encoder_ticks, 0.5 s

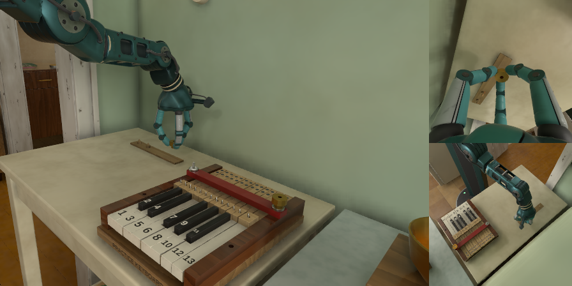R joints -65 49 32 -12 -42 -162, 350 540 56, 0 0 -100, -60 -80 0, 20, tips 0 -16 152, 17 10 152, -17 10 152. Torso joints 772. Base. Camera 513 -300 358, -6 94 -33, 99 8 6
1310,2605,2412,1915,1570,205,20,0,-16,152,17,10,152,-17,10,152,772,0,0,2048

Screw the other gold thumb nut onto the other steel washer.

1310,2612,2384,1910,1590,210,5,0,-4,145,1,0,143,-1,0,143,821,0,0,2048
